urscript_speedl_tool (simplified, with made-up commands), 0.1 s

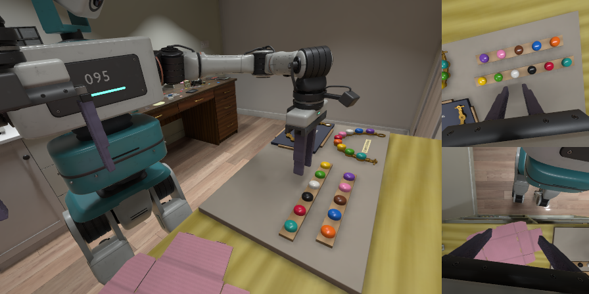R -260 168 250, 0 100 0, 72 0 69, 128. L 186 326 468, 0 100 1, -67 1 -74, 38. Base. Camera 1221, -5 47 88, 99 10 0

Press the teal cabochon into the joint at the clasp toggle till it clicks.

right: speedl(in_tool([0.000, 0.000, 0.000, 0.00, 0.00, 0.00]), a=5)
right: rq_move(0)
left: speedl(in_tool([0.088, 0.295, -0.001, -0.01, 0.02, 0.13]), a=5)
left: rq_move(179)
set_base([0.000, 0.000, 0.00])
